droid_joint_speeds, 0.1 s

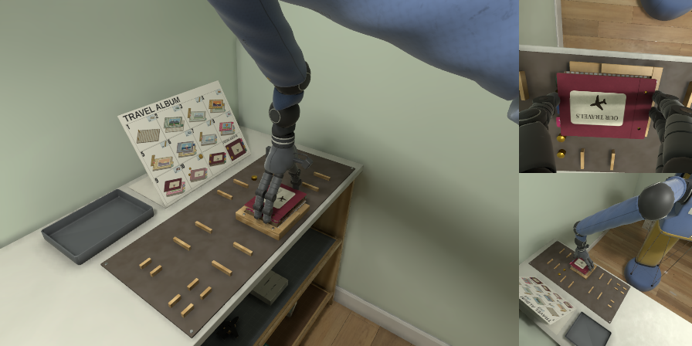R joints 109 17 125 103 48 9 82, 525 -749 55, 1 1 -100, 34 94 1, 151, tips 0 -87 177, 15 87 178, -15 87 178. Torso joints 746. Base. Camera 358 16 633, 24 -81 -53, -96 -29 0

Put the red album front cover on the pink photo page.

[-0.01, 0.02, 0.00, -0.01, 0.00, 0.00, 0.00, 0.11, 0.000, 0.000, 0.000, 0.000, 0.000, 0.000, 0.000, 0.000, 0.000, 0.000, 0.000, 0.000, 0.00]
